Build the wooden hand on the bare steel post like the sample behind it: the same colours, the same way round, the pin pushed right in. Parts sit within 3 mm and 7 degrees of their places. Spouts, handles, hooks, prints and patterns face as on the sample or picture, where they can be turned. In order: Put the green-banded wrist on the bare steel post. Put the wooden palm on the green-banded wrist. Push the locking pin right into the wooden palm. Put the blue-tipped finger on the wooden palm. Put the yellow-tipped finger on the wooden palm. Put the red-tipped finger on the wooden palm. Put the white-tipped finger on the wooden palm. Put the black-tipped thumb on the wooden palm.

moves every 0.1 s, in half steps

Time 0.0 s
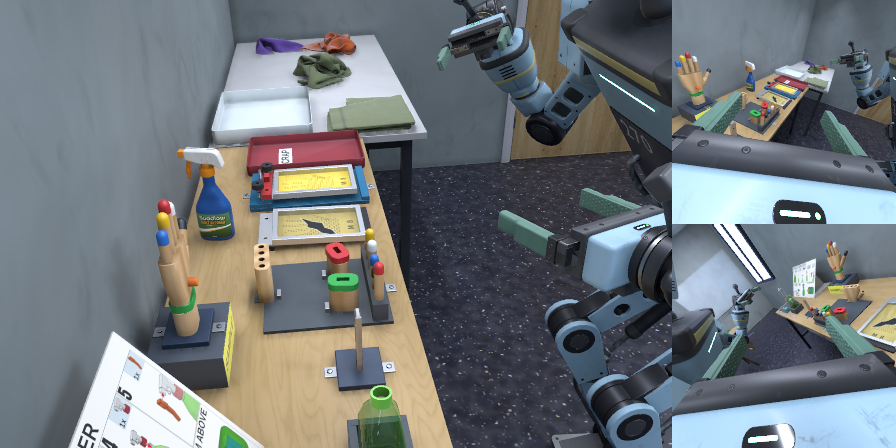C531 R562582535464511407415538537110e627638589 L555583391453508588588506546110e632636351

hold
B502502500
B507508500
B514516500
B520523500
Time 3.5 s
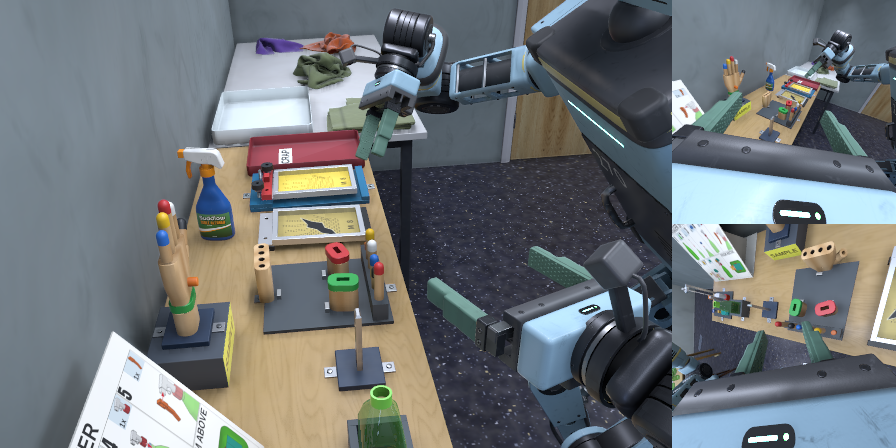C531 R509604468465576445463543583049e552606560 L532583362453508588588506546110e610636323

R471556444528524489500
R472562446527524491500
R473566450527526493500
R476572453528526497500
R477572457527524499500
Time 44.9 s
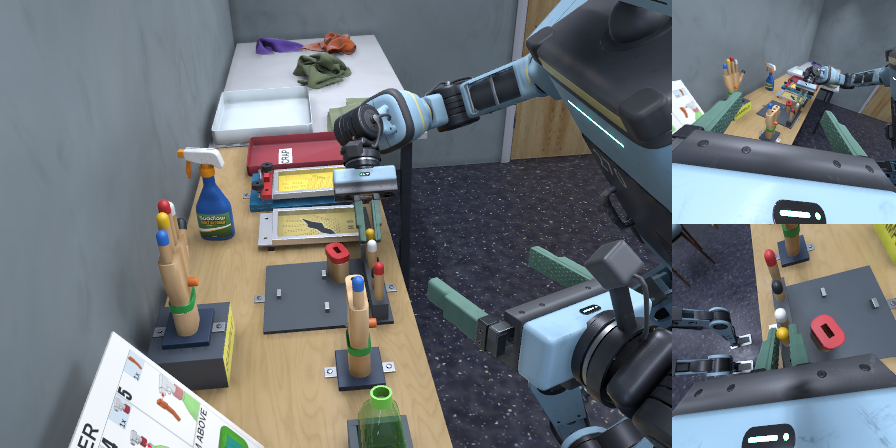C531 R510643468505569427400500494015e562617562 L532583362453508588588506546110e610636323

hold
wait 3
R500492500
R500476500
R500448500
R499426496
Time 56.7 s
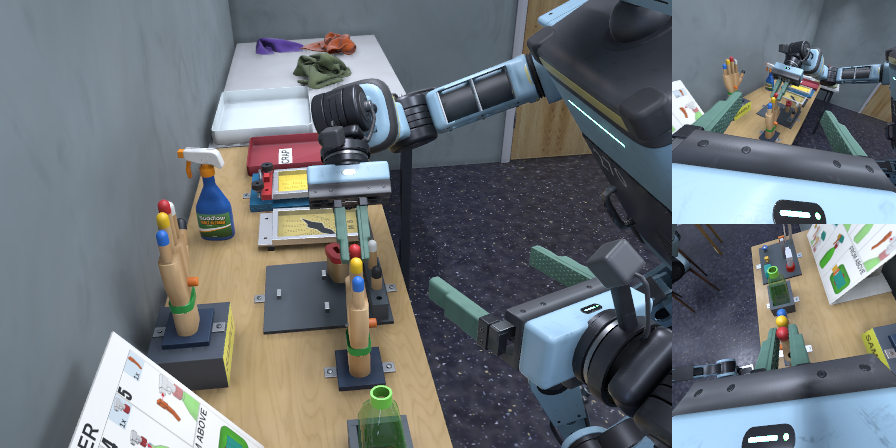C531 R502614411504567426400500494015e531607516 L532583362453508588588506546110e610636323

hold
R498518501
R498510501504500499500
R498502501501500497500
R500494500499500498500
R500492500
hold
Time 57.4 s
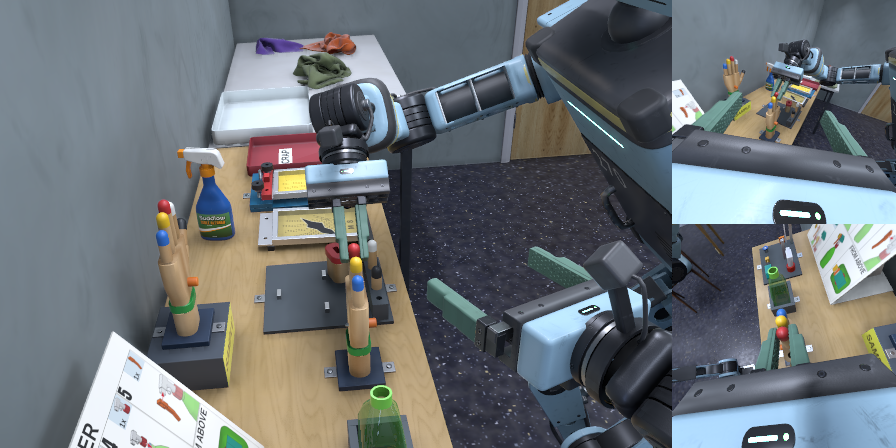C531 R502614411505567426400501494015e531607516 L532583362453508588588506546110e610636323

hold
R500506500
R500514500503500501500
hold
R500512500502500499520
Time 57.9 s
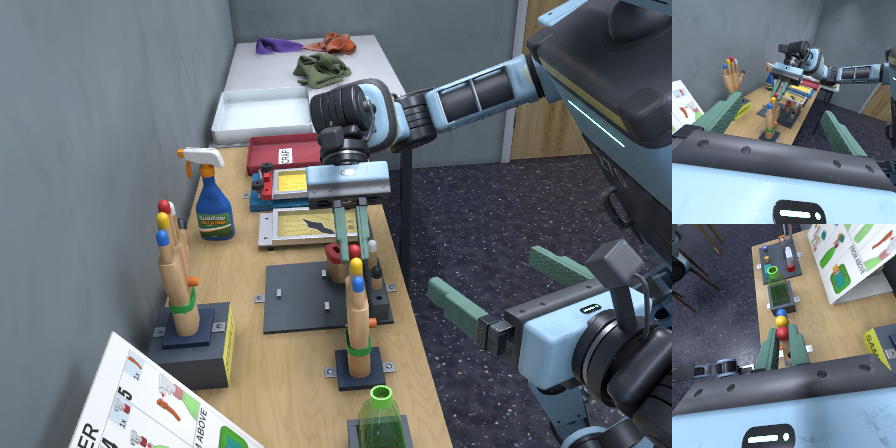C531 R502614411505567426400500494015e531607516 L532583362453508588588506546110e610636323

R498506501
R498498501500500500500
R500492500
hold
hold
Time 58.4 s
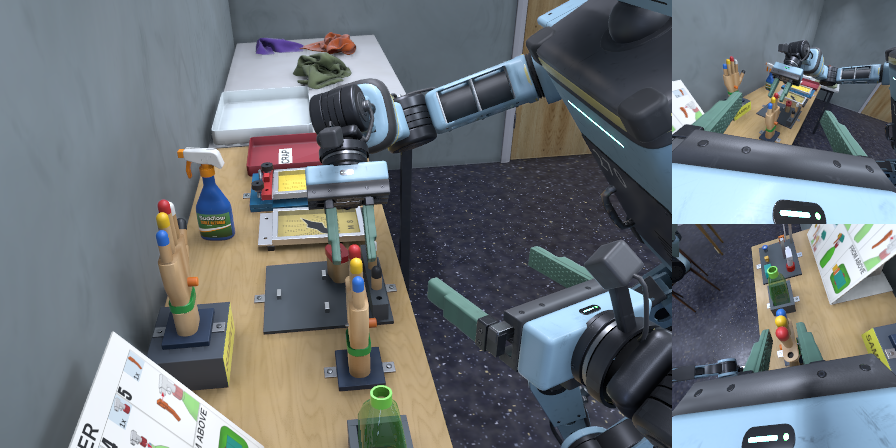C531 R502614411505567426400501494035e531607516 L532583362453508588588506546110e610636323

R500500500
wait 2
R500490506
R501482515
R502486533
R506498551
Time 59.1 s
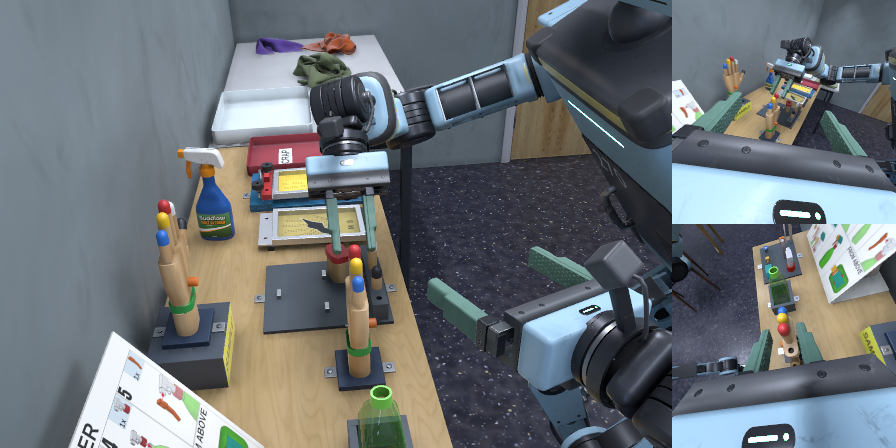C531 R502611415505567426400500494035e531606519 L532583362453508588588506546110e610636323

R510520568
R512540580
R514550586
R516550587502498499500
R516550587
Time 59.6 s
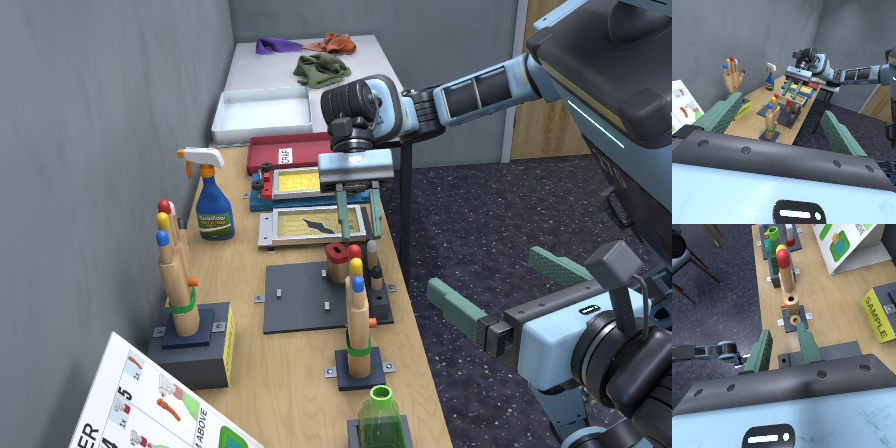C531 R506621437505567426400500494035e540613539 L532583362453508588588506546110e610636323

R516550585502500499500
R513550584
R513546578
R512536561
R508524544503498501500
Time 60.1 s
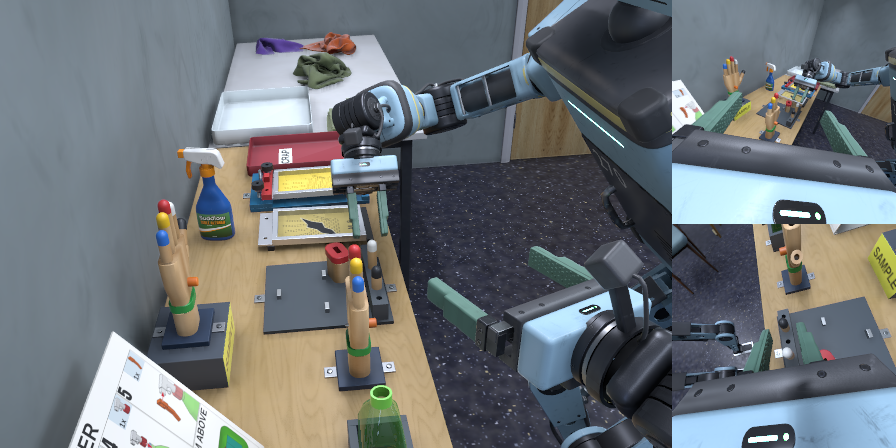C531 R510634458505568426400500494035e555616556 L532583362453508588588506546110e610636323

R503512522
hold
R500502500
hold
hold
R500508500
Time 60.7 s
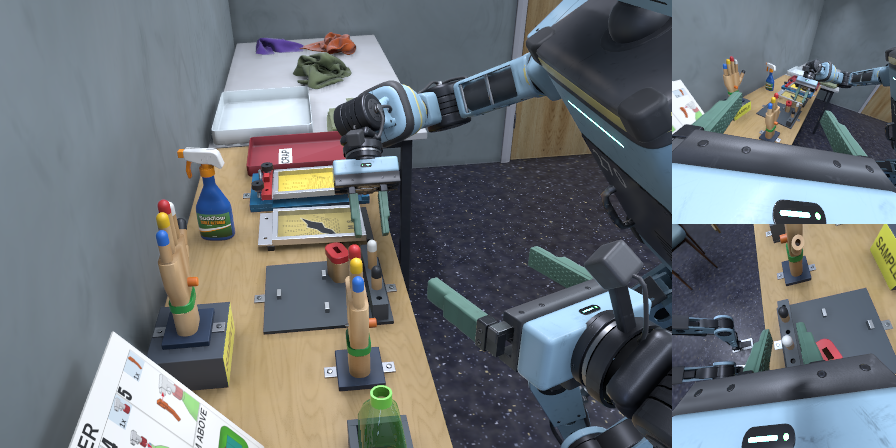C531 R510635461505568427400500493035e557615558 L532583362453508588588506546110e610636323

R500518500
R500530500
R500538500
R501534502
R501522502500502500477
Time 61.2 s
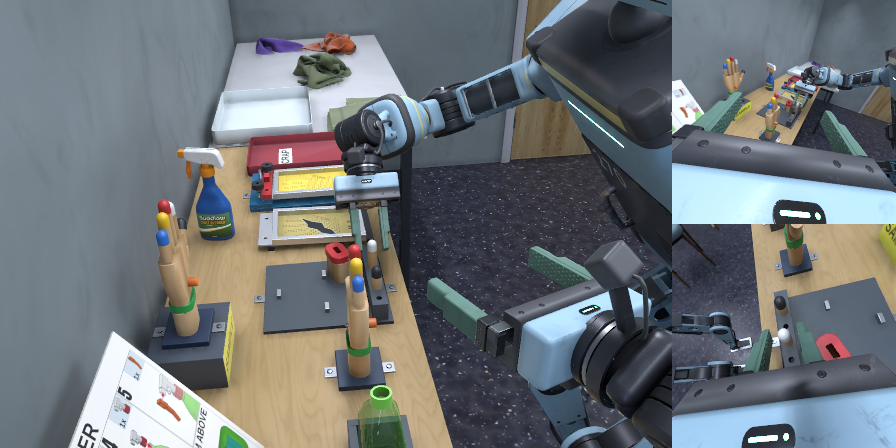C531 R510644461505568427400500493035e559618558 L532583362453508588588506546110e610636323

R500512500
R500508500
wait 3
R500504500502500499496
hold
hold
R500492500
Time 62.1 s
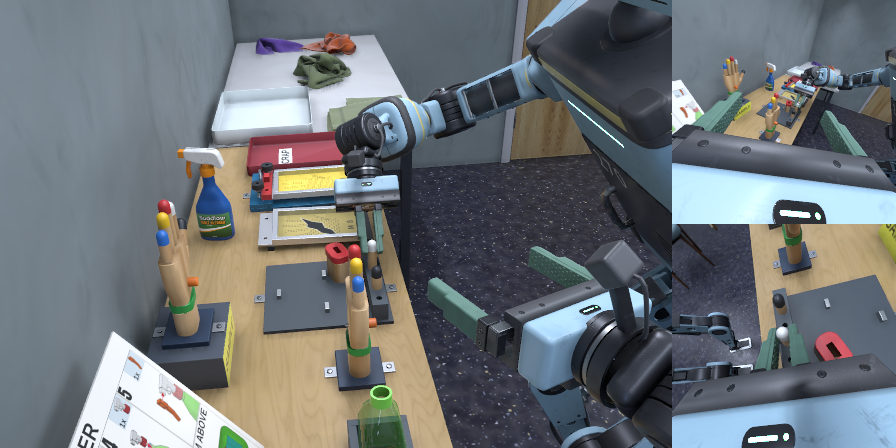C531 R510645461505568427400500494015e559619558 L532583362453508588588506546110e610636323

R500478500
R499454498
R494440496
R485446486
R474460473
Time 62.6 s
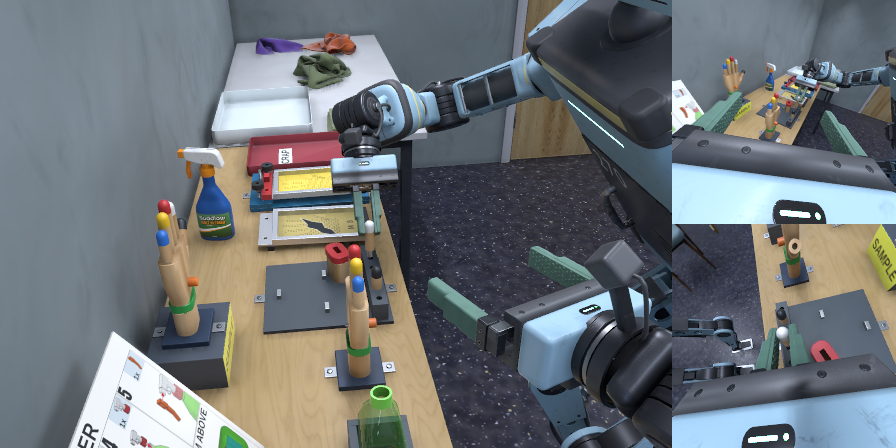C531 R509633460504569428400500494015e555615557 L532583362453508588588506546110e610636323

R467468450
R467468431
R477464419498500501500
R488460413
R496458411
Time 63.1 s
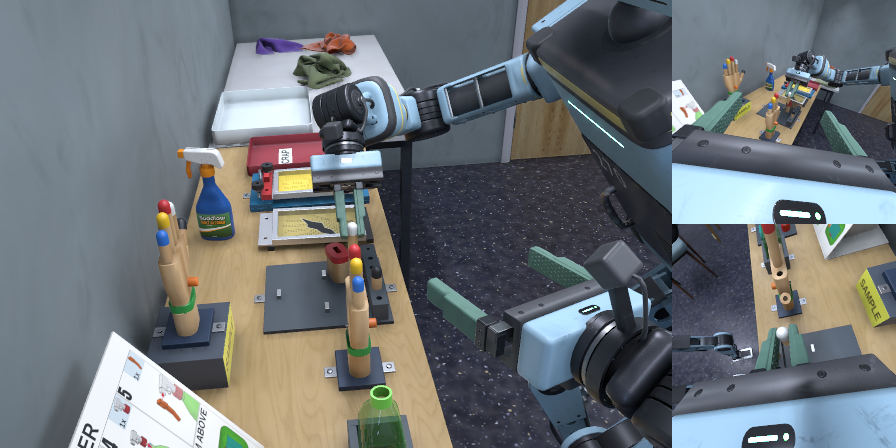C531 R502624441505568427400500493015e541613540 L532583362453508588588506546110e610636323

R500458410
R499460414500500500500
R501462422
R501470439
R501480460
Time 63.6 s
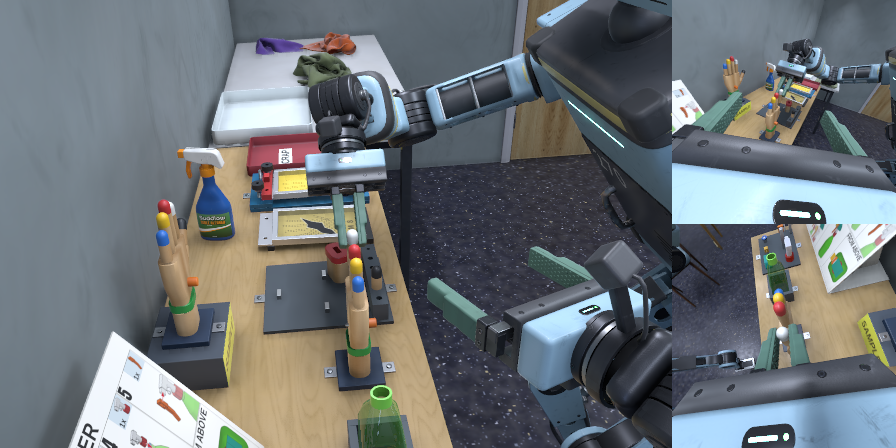C531 R502613419505568427400501493015e532607521 L532583362453508588588506546110e610636323

R499490479
hold
hold
R500500500
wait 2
R500506500
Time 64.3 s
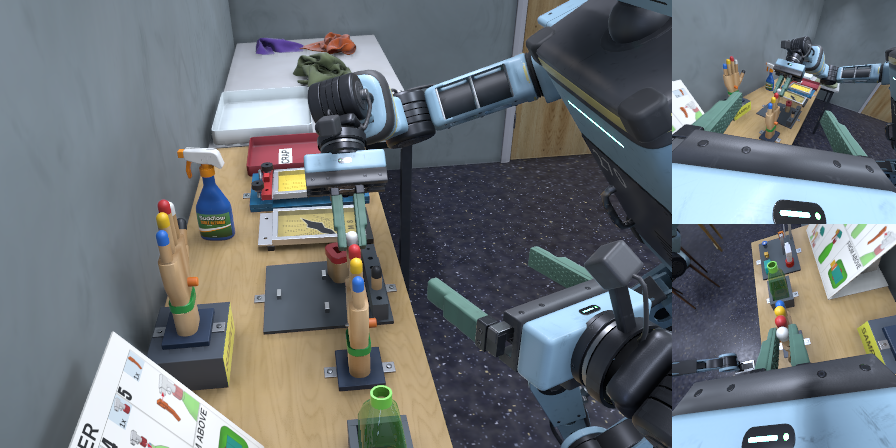C531 R501612416505568427400500494015e531606519 L532583362453508588588506546110e610636323

R500510500
R500514500
R500516500
R500522500
R500528500502500499500
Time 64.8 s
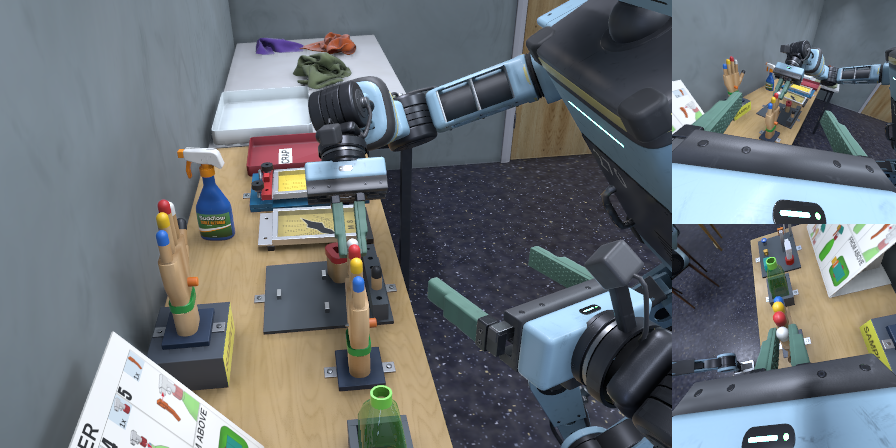C531 R502615416505568427400500493015e532608519 L532583362453508588588506546110e610636323

R500532500504500501500
R500532500506500500500
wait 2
R500526500
hold
R500524500
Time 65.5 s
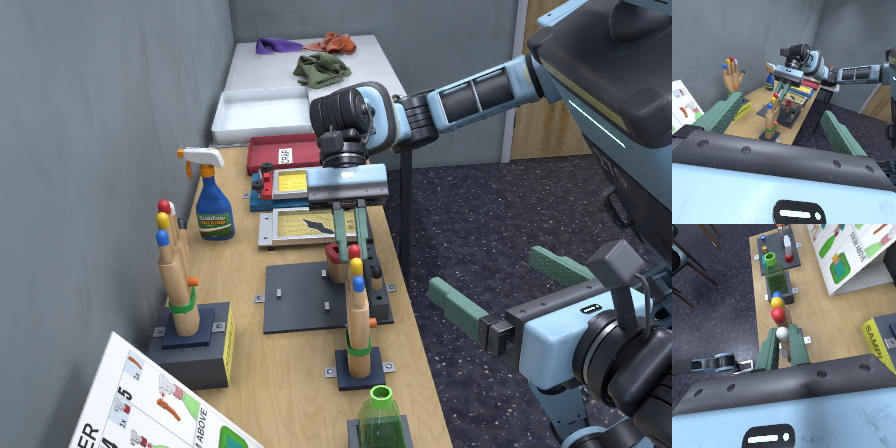C531 R502617416505568427400500493015e532609520 L532583362453508588588506546110e610636323

R500518500504500499500
R500510500
R500502500502500499500
R500494500499500498500
hold
R500494500
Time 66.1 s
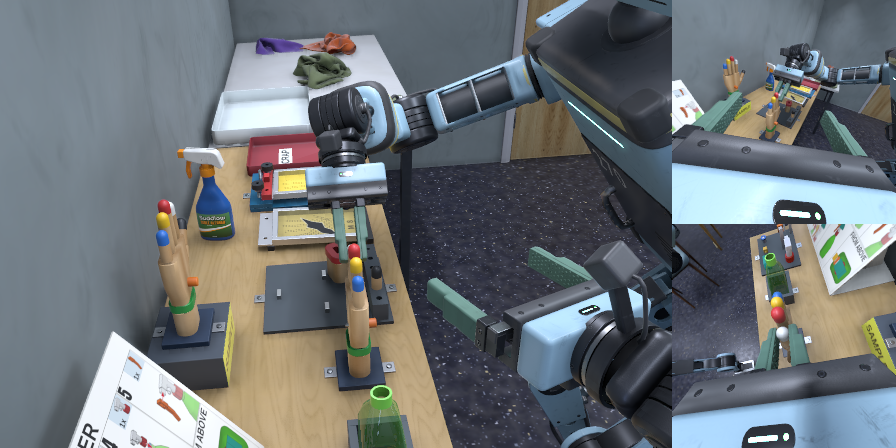C531 R502617416506568427400501493015e532609520 L532583362453508588588506546110e610636322

hold
hold
R500506500501500502500
R500514500503500501500
hold
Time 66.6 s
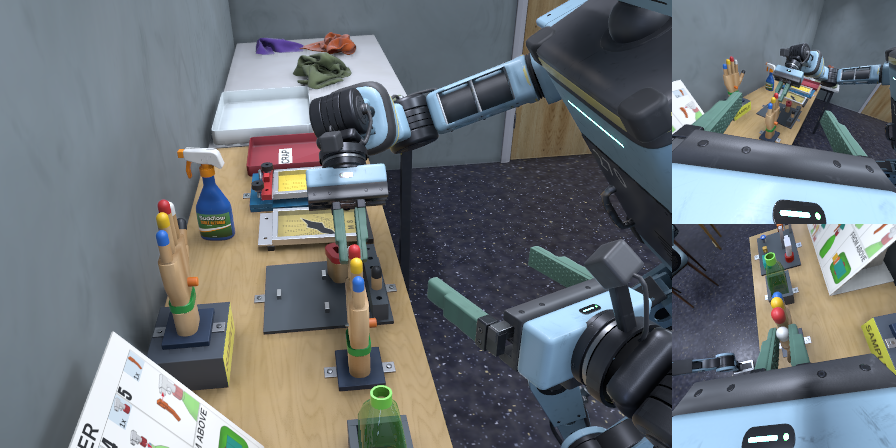C531 R502617416505568427400500493015e532609520 L532583362453508588588506546110e610636323

R498512501502500499521
R498506501
R500496500500500500500
hold
hold
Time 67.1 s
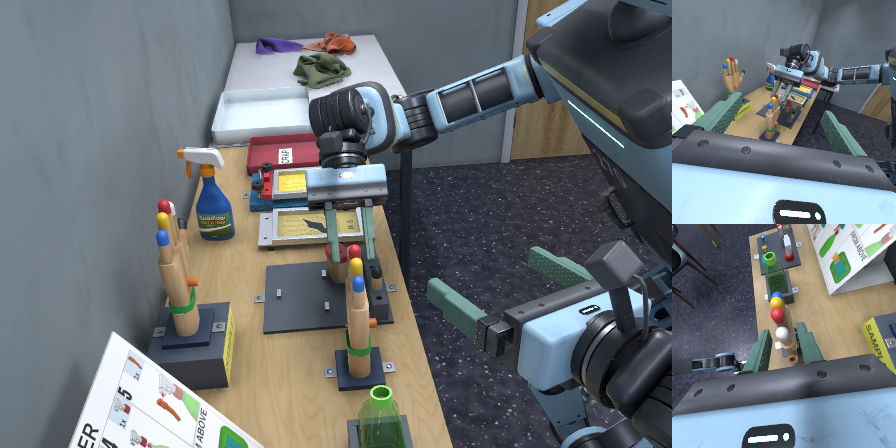C531 R502618416505568427400500493036e532609520 L532583362453508588588506546110e610636323

R500500500
hold
R501498502
R499490504
R499484511
R504488524502500499500
R508500537506500500500
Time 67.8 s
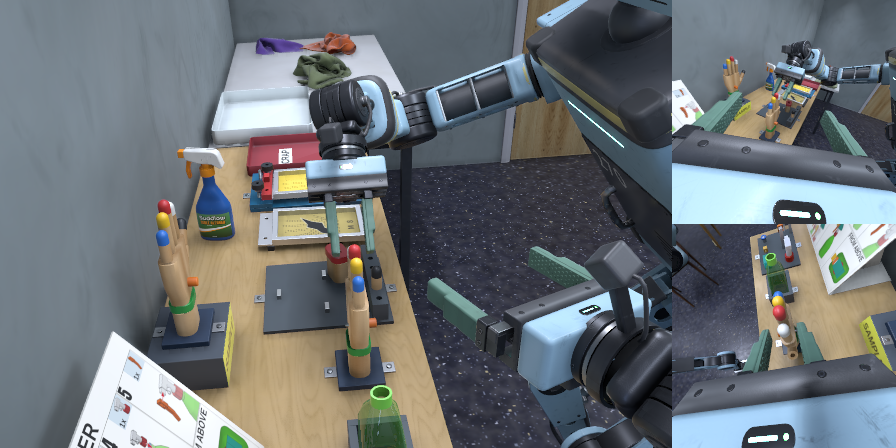C531 R502615419505569428400500493036e532608522 L532583362453508588588506546110e610636323

R513526551511500501500
R519550559515500501500
R522566566517500501500
R523568570517500501500
R525568568517500501500
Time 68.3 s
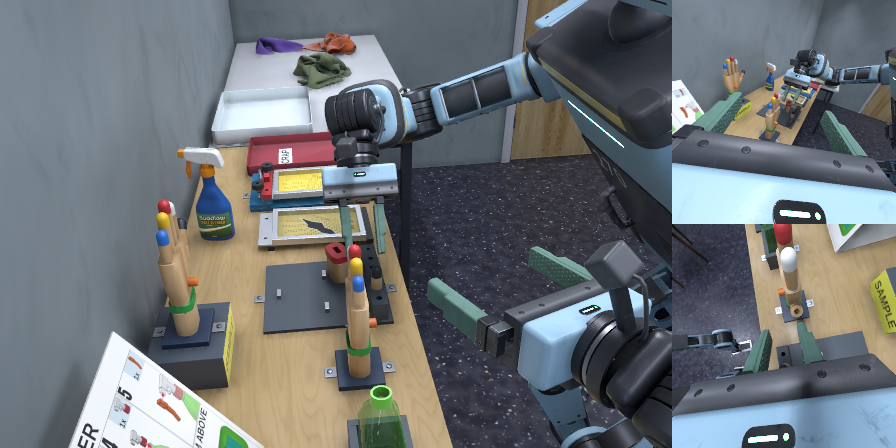C531 R507628435504578438400500494036e538611535 L532583362453508588588506546110e610636323

R523560562515500501500
R516548547513500502500
R511532532511500501500
R506516517
R502508506
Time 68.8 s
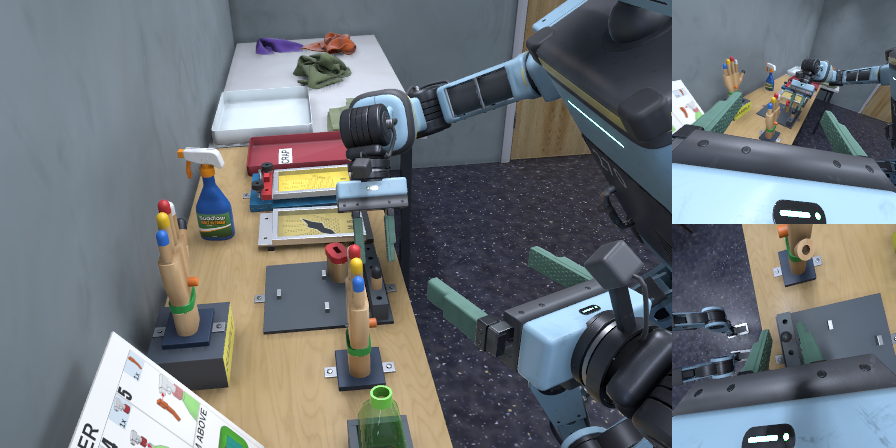C531 R511639447503584446400500494036e543613543 L532583362453508588588506546110e610636323

R501502502
hold
hold
hold
R500508500
R500518500
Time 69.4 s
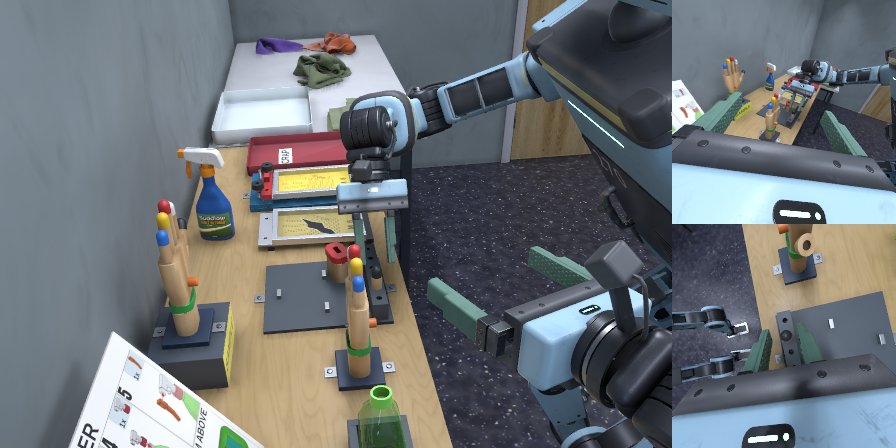C531 R512641447504584446400500494036e543613544 L532583362453508588588506546110e610636323

R500530500
R500538500
R500532500
R500522500500498500477
R500512500
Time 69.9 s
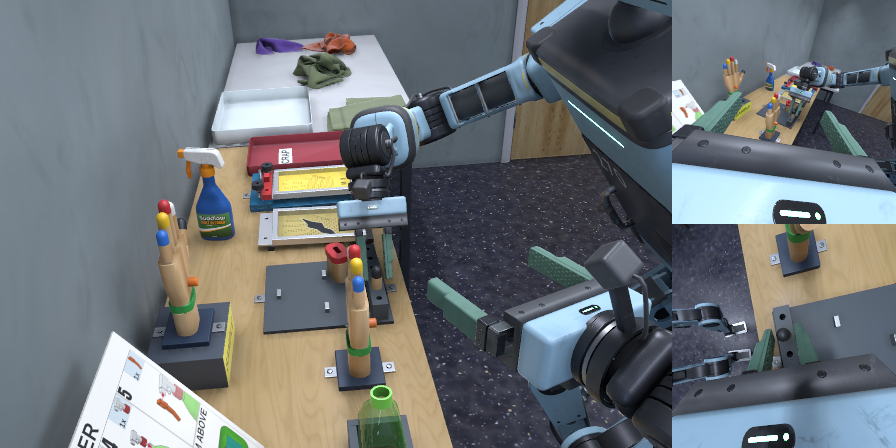C531 R512649447504584446400500493021e545616544 L532583362453508588588506546110e610636323

R499508498500500500500
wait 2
R500504500500500500495
hold
R500502500
R500492500
R500478500
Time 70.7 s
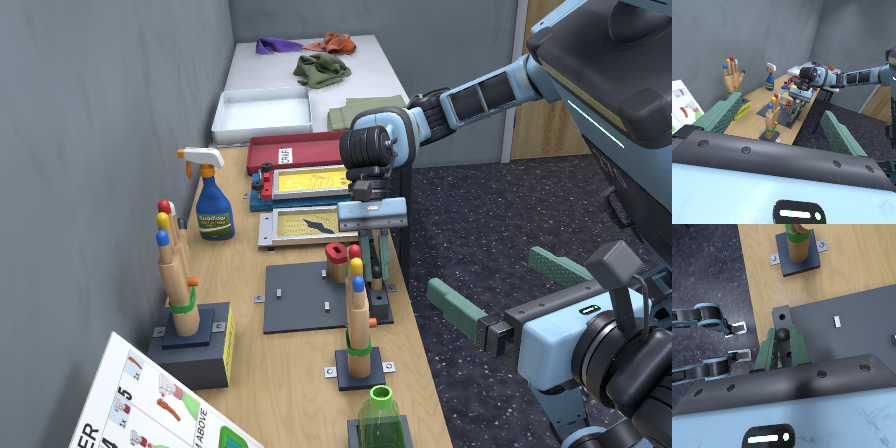C531 R511648447504584446400500493016e545616544 L532583362453508588588506546110e610636323

R499456498497500499500
R497442497494500500500
R491448490487500498500
R487464485478500497500
R485476480470500497500
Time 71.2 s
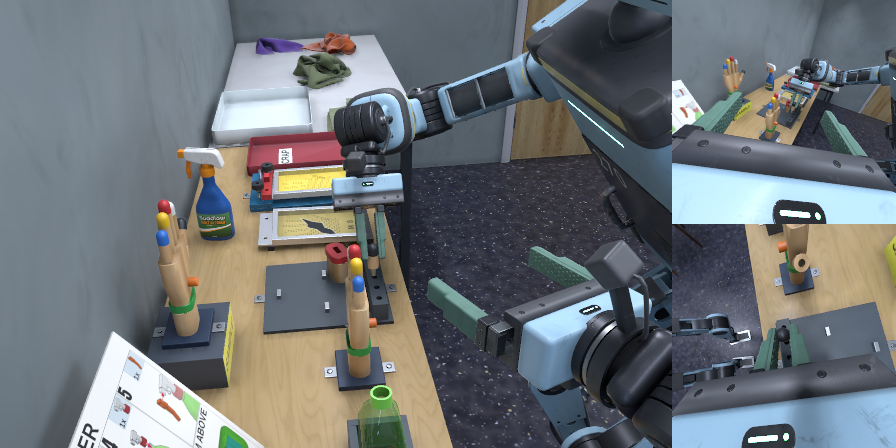C531 R510636445505578438400501493016e544614544 L532583362453508588588506546110e610636323

R482482478466500499500
R480486479465500497500e518522503
R480486479465500497500
R480486479465500497500
R483486480465500497500
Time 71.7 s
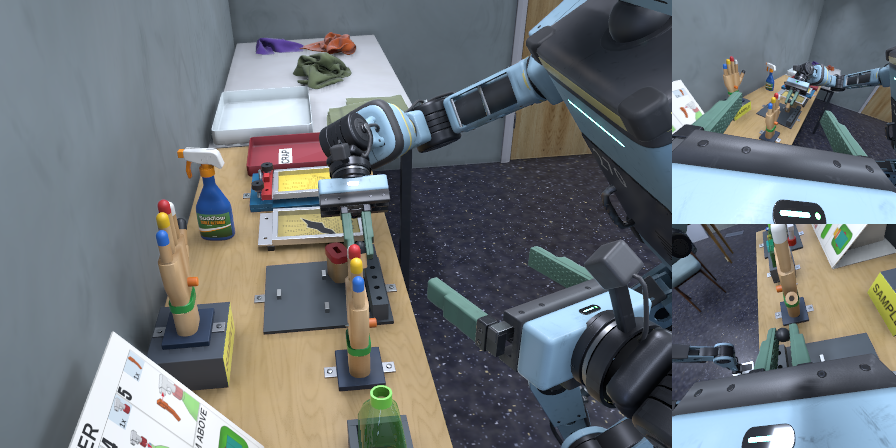C531 R504632439507554416400501493016e549621543 L532583362453508588588506546110e610636323

R483486480466500499500
R482486483470500499500
R485488488476500497500
R491492492483500499500
R496496495491500499500
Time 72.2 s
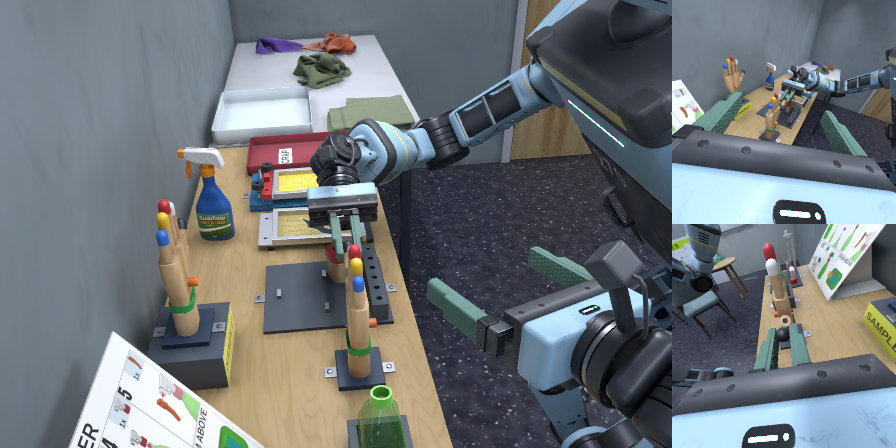C531 R500629435507531405400500492016e552628539 L532583362453508588588506546110e610636323

hold
R500500500500500500500
hold
hold
R501496489
R503490476
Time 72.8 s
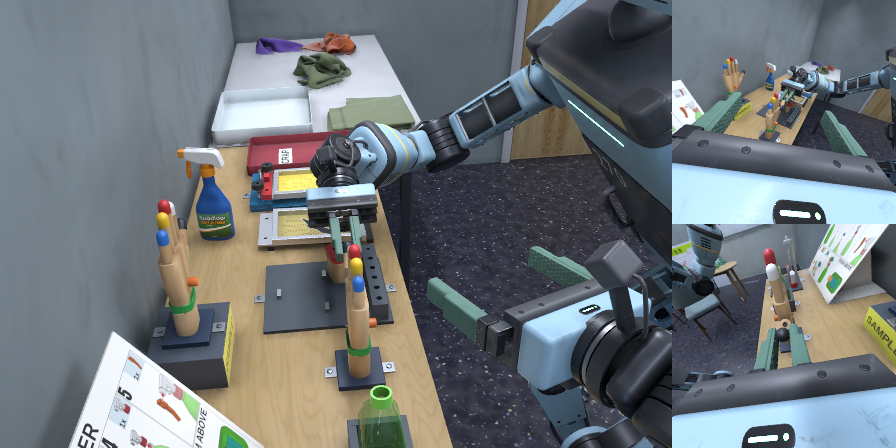C531 R500628434507530405400500492016e552628538 L532583362453508588588506546110e610636323

R503490472
R503494476
R503502482
R501510485
R501518483
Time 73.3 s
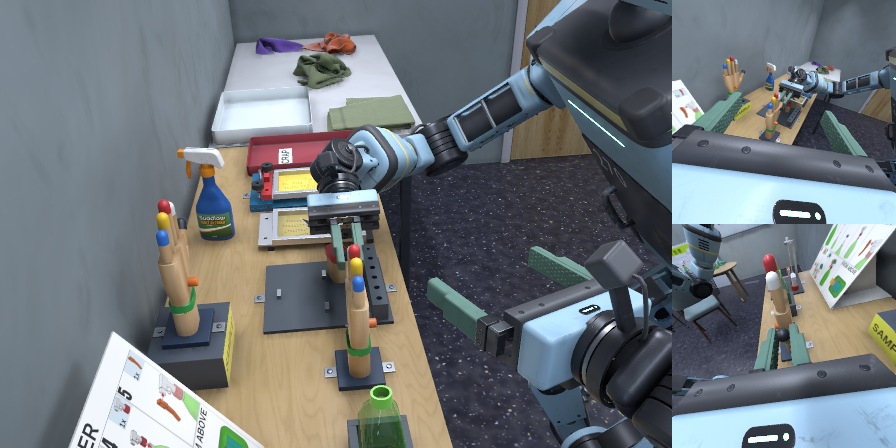C531 R501628428508530405400500492016e550629534 L532583362453508588588506546110e610636323

R502522480
R504526480503500501500
R503528478504500501500
R503522482
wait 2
R501514489
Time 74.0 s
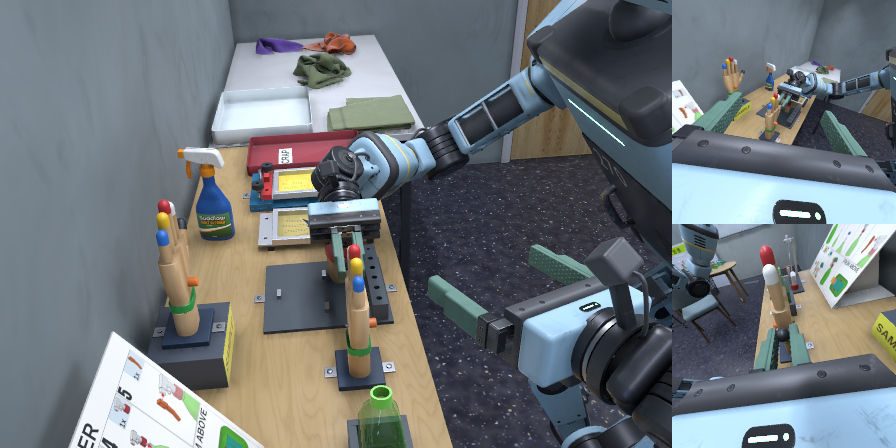C531 R501630426507530405400500492016e550630532 L532583363453508588588506546110e610636323

R501508496502500499500
R500502500
R501498502500500500500
R501496504
hold
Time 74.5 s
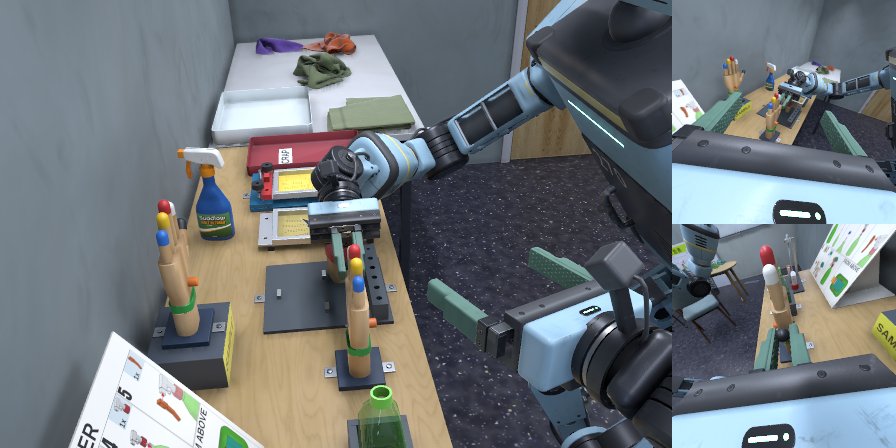C531 R501630426508530405400500492016e550630532 L532583362453508588588506546110e610636323

hold
hold
R499506496
R499512490502500499500
R501512491
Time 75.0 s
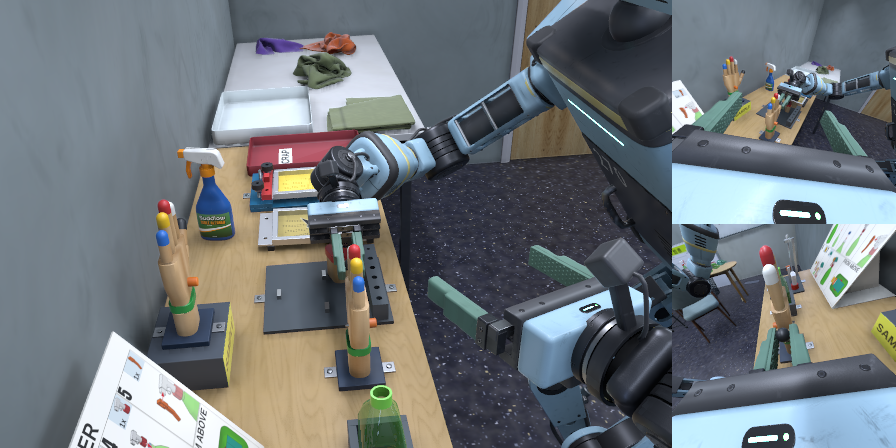C531 R501630426508530405400500492016e550630532 L532583363453508588588506546110e610636323

R502510493502500499520
R501506497
R500500500500500500500
R499494504
hold
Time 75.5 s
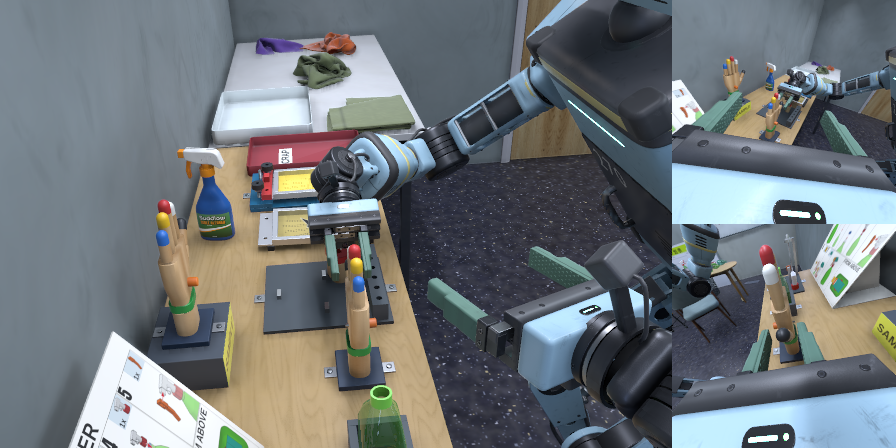C531 R501630426508530405400500492036e550630532 L532583362453508588588506546110e610636323

hold
hold
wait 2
R499494511
R499486522500500500540
R500472538500500500540
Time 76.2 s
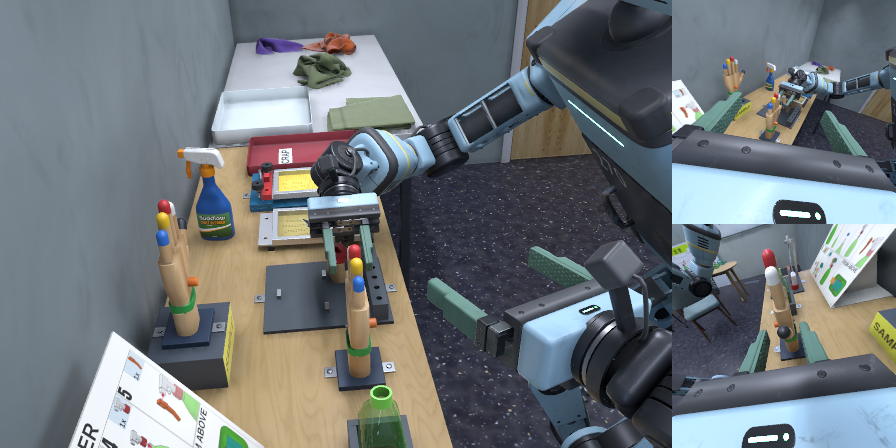C531 R501628429508530405400500492049e550629534 L532583362453508588588506546110e610636323

R504458551500500500538
R510444556
R514440554
R514450542
R511464528
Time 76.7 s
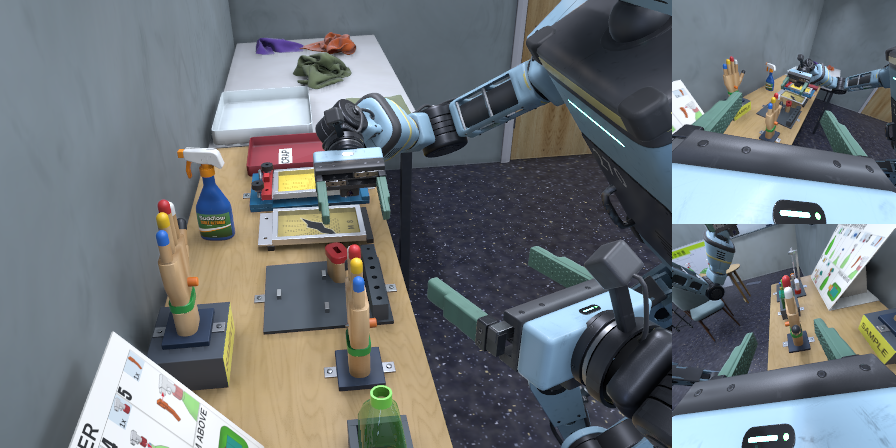C531 R504614443507530405400500492080e552624545 L532583362453508588588506546110e610636323

R506480513
R502494506
hold
R500500500
hold
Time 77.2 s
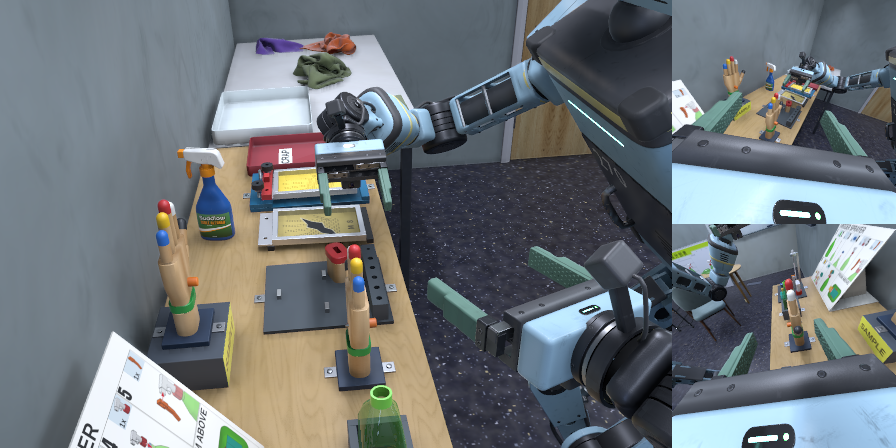C531 R504613444508530405400500492080e552622547 L532583362453508588588506546110e610636323

hold
hold
hold
hold
hold
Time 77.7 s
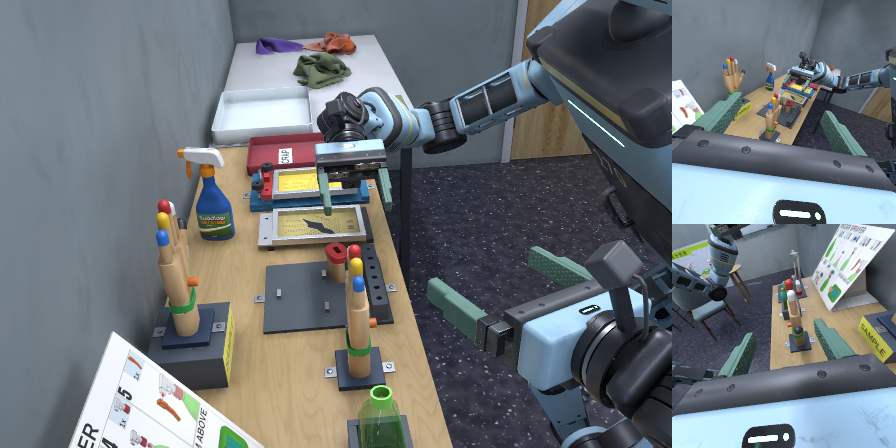C531 R504613444508530405400500492080e552622547 L532583362453508588588506546110e610636323

done
